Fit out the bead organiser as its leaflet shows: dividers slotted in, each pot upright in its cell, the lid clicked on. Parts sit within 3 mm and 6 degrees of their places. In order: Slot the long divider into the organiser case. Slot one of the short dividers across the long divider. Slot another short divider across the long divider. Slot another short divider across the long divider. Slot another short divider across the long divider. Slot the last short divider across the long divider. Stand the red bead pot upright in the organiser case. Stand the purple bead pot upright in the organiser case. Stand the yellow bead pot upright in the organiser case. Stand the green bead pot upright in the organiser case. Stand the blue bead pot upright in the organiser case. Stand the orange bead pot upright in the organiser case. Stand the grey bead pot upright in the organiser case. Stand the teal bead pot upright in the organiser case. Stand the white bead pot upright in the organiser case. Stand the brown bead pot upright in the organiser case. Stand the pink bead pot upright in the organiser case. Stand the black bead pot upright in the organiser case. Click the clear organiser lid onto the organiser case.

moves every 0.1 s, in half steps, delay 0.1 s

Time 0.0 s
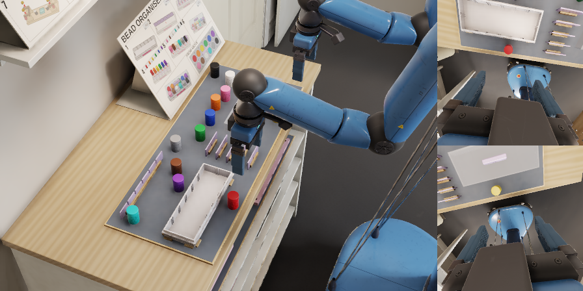C546 R552786600500600500543500590094e628751596 L509786515500600500543500590094e584751501

hold
R500504500 L500504500
R500518500e500518500 L500518500e500518500
R500534500e500536500 L502534500e500536500
R500546500e502544500 L502546500e502544500
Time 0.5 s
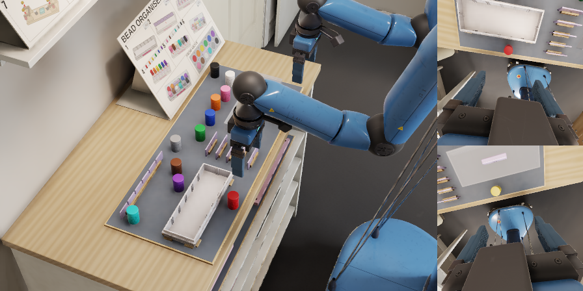C546 R552788600500600500543500590094e628752596 L509788515500600500543500590094e584752501

R500548500e502542500 L500548500e502542500
R500548500e502542500 L500548500e502542500
R500542500e500542500 L500542500e500542500
R502540500e500542500 L500540500e500542500
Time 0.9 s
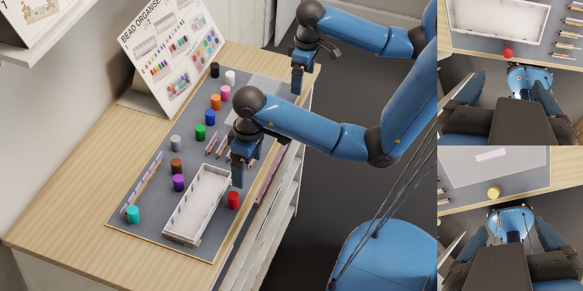C546 R552799600500600500543500590094e629762596 L509799515500600500543500590094e585762501

R502536500e500542500 L500536500e498540500
R500526500e496540501 L500526500e496540501
L500512500
hold
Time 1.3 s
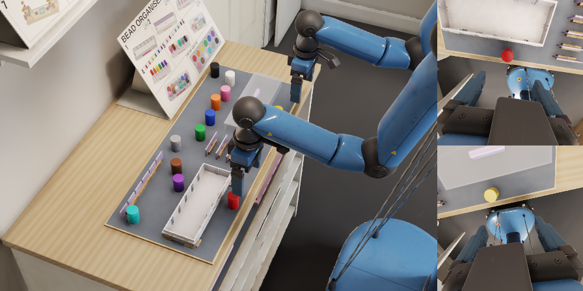C546 R552807600500600500543500590094e629771596 L509807515500600500543500590094e584771501

hold
hold
hold
R500502500
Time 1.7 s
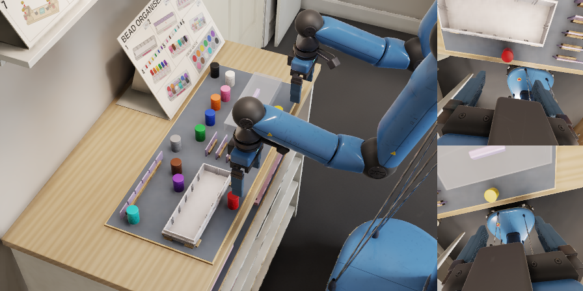C546 R552806600500600500543500590094e628771596 L509807515500600500543500590094e584772501

B503500500
B509499501
B516499502
B521498503
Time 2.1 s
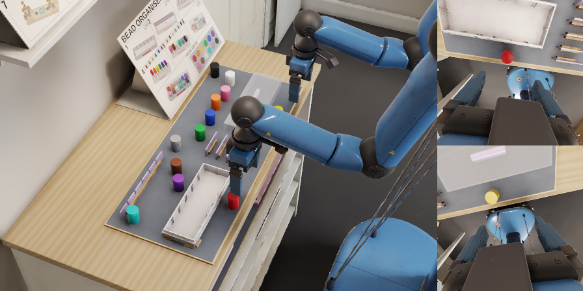C546 R550806601500600500543500590094e627771596 L507806516500600500543500590094e583772502

B526498503
B530497504
B532497504
B534497504
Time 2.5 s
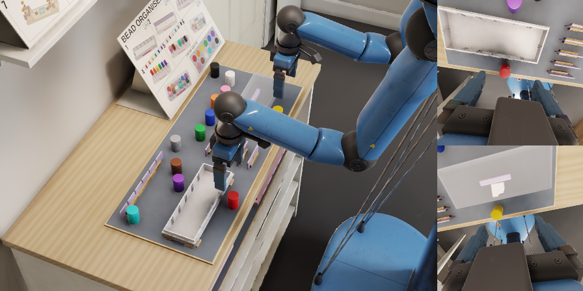C546 R539807606500600500542500591094e617771602 L497807521500600500542500591094e573772507

B534498504
B533497504
B531497504
B528498504
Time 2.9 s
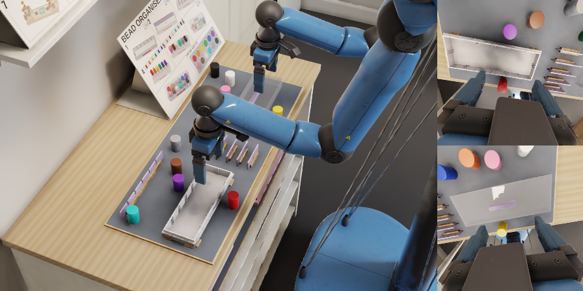C546 R525807612500600500541500591094e603771609 L484807526500600500541500591094e561772513

B523499503
B518498502
B512499502
B506500501
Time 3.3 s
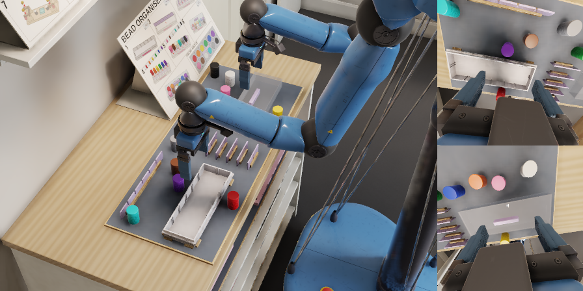C546 R516807616500600500540500592094e593771614 L475807530500600500540500592094e552772518

hold
hold
R502498499
hold
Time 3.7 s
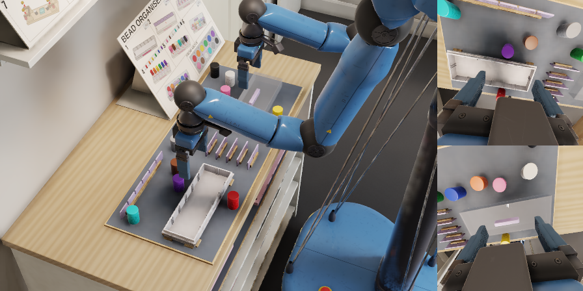C546 R515807616500600500540500592094e592771614 L475807530500600500540500592094e551772518

hold
R506520510500492500460 L491514502500512500460
R520540519500482500460 L484528500500526500460
R538550538500466500460 L475536500500540500460
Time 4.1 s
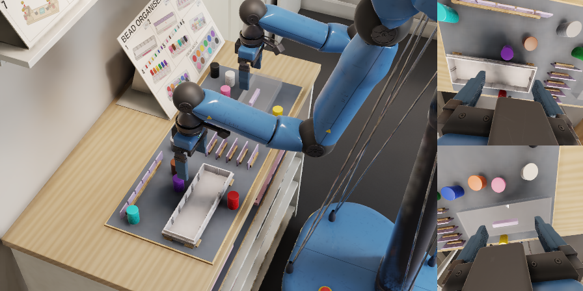C546 R516808617500600500538500593094e593771614 L474808530500600500543500590094e550772519

R554550557500450500500 L467538502500554500500
R566532572500442500500 L460532504500560502460
R571510578502440500466 L456524503500560502460
R573500578502442500500 L454514503500562500468
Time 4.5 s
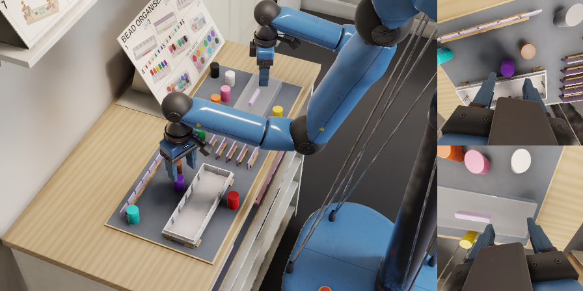C546 R529818631500600499499501600058e604774616 L466817530500600500577500563047e545770519

R568500573500450500500 L454506503500562500500
R554500557500464498500 L452500502500562502500
R536498538502478499500 L452500502501562502500
R518498519502490499500 L450500502500562500500
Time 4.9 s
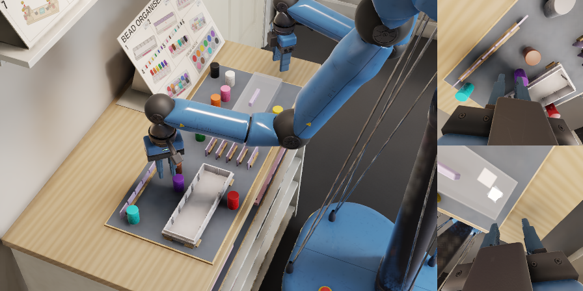C546 R542818645500600499466501594046e614775615 L456818531500600500598500521022e536766520

L448500501500562500500
R500500502 L448502503500558500500
L448508503500552502500
L460514502500540502500
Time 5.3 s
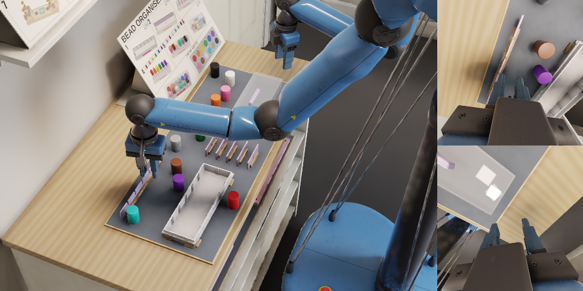C546 R543818646500600500464500593046e615775615 L444819532500600500597499476022e525760521

L477516500500526500500
L489510501
L498502501
L502500500501500502500
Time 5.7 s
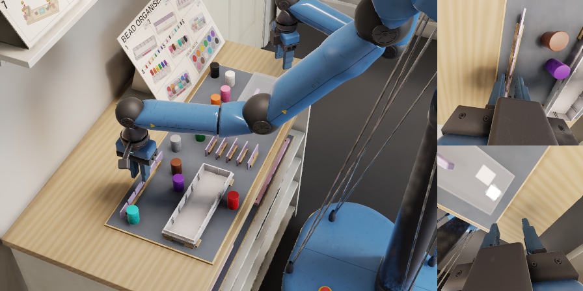C546 R543818646500600500464500593046e615775615 L439822532501600500592499460022e518755522

hold
L500500500500500500500
hold
L500498500
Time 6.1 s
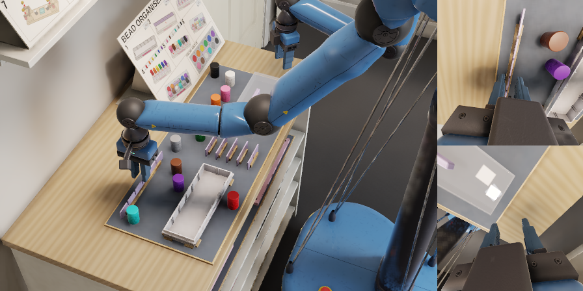C546 R543818646500600500464500593046e615775615 L440822532500600500592500460022e519756522

L500500500
L500510500
L500518500
L502524500
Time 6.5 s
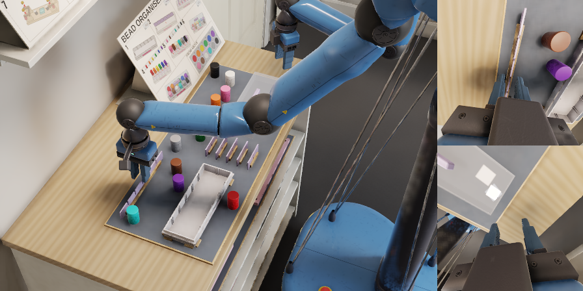C546 R543818646500600500464500593046e615775615 L439823532500600500592500460022e518756522

L500526500
L500524500
L502520500
L502512500
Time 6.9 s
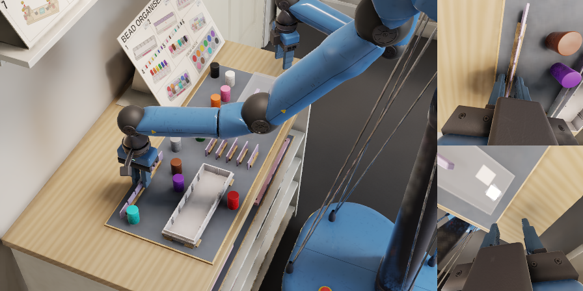C546 R543818646500600500464500593046e615775615 L439829532500600500592500460022e517755522

hold
hold
L500498500500500500478
hold
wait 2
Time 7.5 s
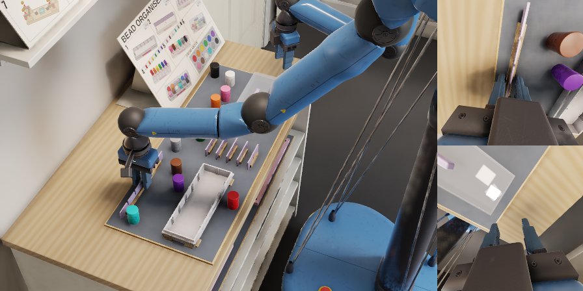C546 R543818646500600500464500593046e615775615 L440830532500600500592500460022e517755522

hold
hold
L500496498
L500478500
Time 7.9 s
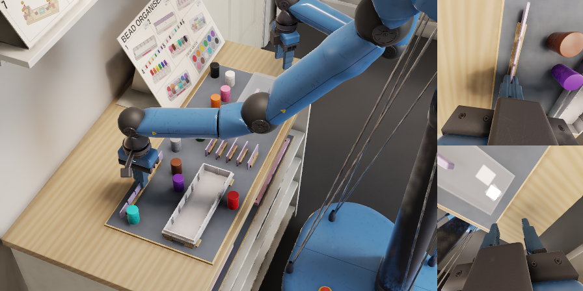C546 R543818646500600500464500593046e615775615 L440830532500600500592500460002e517755522

L504456499
L521440491
L544434480
L570454468
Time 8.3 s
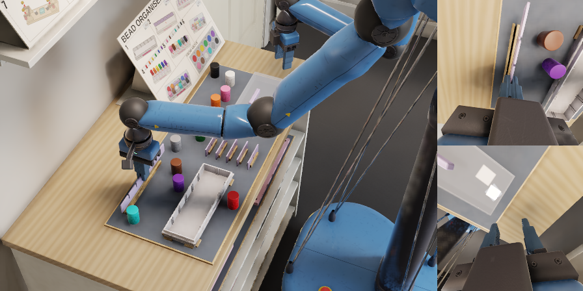C546 R543818646500600500464500593046e615775615 L443819531500600500592500460002e521757521

L590480461
L600496457
L600500457500500498500
L597506459503500497500
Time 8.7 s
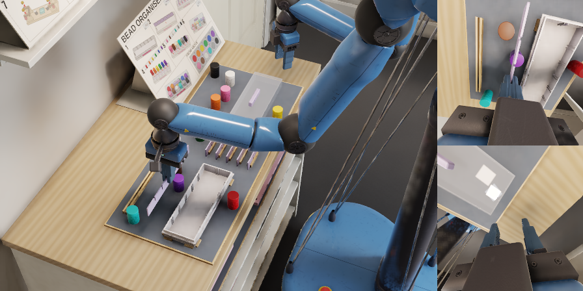C546 R543818646500600500464500593046e615775615 L462815522499600500592501460002e538768518

L590512463505500497500
L563522473503500497500
L533528486503500497500
L512520495
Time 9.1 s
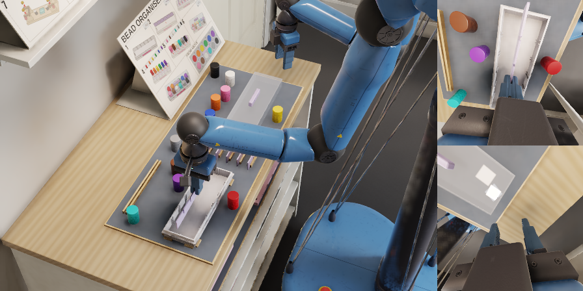C546 R543818646500600500464500593046e615775615 L478818515501600503592500460002e555773515

L504508499500500500500
L500500500
hold
hold
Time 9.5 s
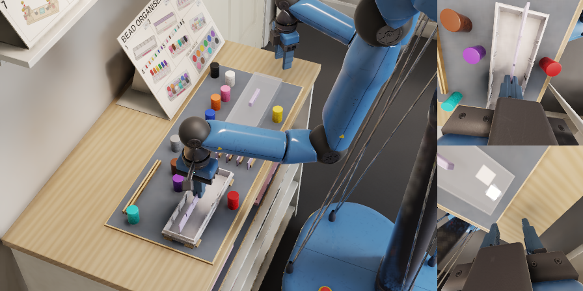C546 R543818646500600500464500593046e615775615 L479820515501600503592500460002e557773515

hold
L500506500
L500514500
L499512498
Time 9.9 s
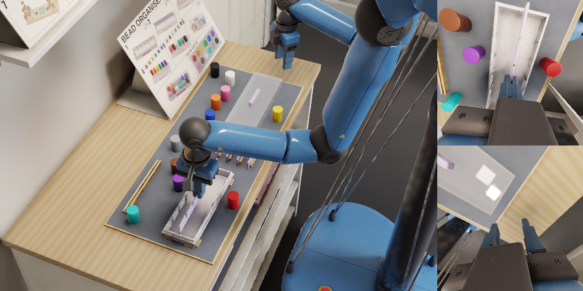C546 R543818646500600500464500593046e615775615 L479820515501600504592500460002e557773515

L499504496
L499506498498500501500
L500512500495500503500
L501518502495500503500
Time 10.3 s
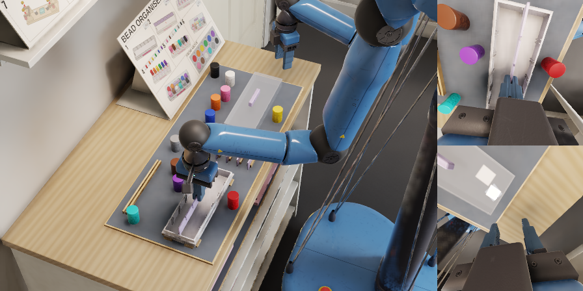C546 R543818646500600500464500593046e615775615 L479823515501600503592500460002e557773515

L501522502496500501500
L500522502
L500518500
L500512500
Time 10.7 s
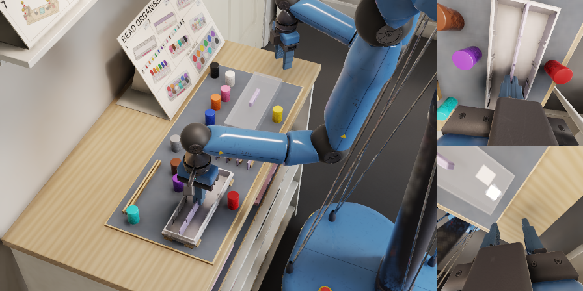C546 R543818646500600500464500593046e615775615 L479828515500600500592500460002e558773515

L502508500
hold
hold
L500504500500500500520
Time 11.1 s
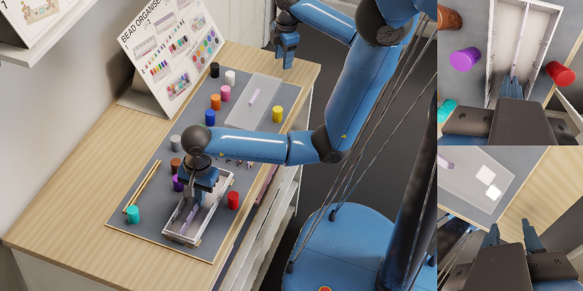C546 R543818646500600500464500593046e615775615 L479829515500600500592500460002e558773515

hold
hold
hold
hold
hold
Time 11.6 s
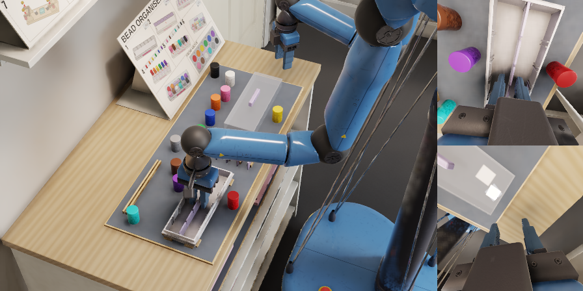C546 R543818646500600500464500593046e615775615 L479829515500600500592500460022e559774515

L502488500
L502468500
L512456511
L529450534
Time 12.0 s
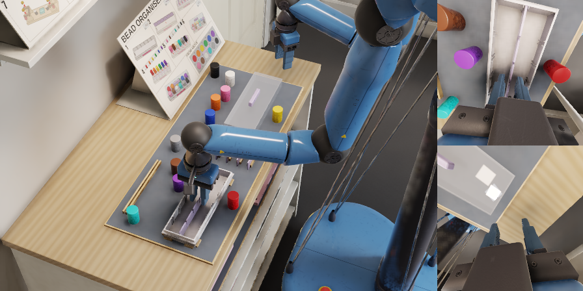C546 R543818646500600500464500593046e615775615 L479825515500600500592500460022e559774515

L549460558
L567478577
L577492588
L578498590
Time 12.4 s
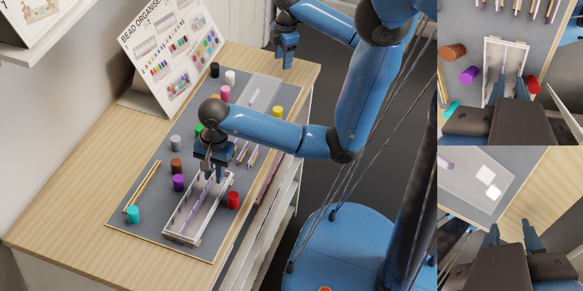C546 R543818646500600500464500593046e615775615 L491818529499600500592500460022e567775516

L578500590
L578502590
L574504585
L565506576
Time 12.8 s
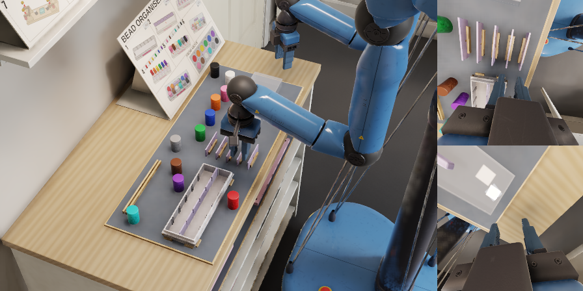C546 R543818646500600500464500593046e615775615 L508818549499600499592500460022e577775514

L551512560
L531520539
L516518518
L506510508
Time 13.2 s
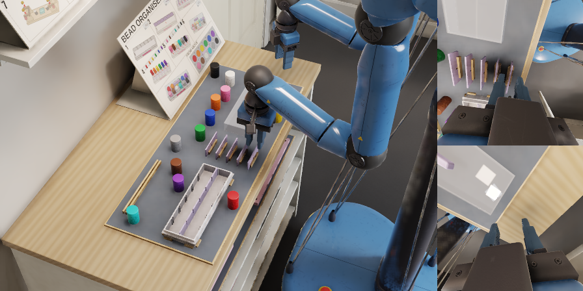C546 R543818646500600500464500593046e615775615 L517821560500600499592500460022e579775511

hold
L500500500
hold
L500504500
L500514500
